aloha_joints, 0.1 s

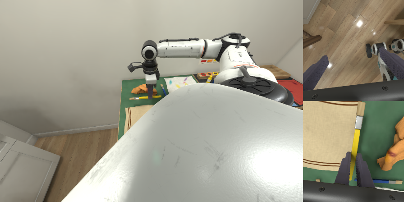R joints 69 84 -73 117 86 -87 -9, 364 -399 902, 0 0 -100, 67 -75 0, 13. L joints 9 115 6 128 118 -87 35, 300 359 1054, 0 0 -100, -3 -100 0, 128. Torso joints 364. Base. Head -54 49. Camera 116 -64 1330, 38 -54 -75, -81 -58 0
[0.165, 1.999, 0.096, 2.236, 2.067, -1.516, 0.610, 1.00, 1.208, 1.458, -1.278, 2.043, 1.506, -1.526, -0.149, 0.10, 0.364, 0.000, 0.000, 0.000, -0.951, 0.849]

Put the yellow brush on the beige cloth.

[0.156, 2.002, 0.105, 2.234, 2.069, -1.514, 0.603, 1.00, 1.311, 1.403, -1.378, 2.025, 1.498, -1.530, -0.146, 0.08, 0.363, 0.000, 0.000, -0.031, -0.951, 0.849]
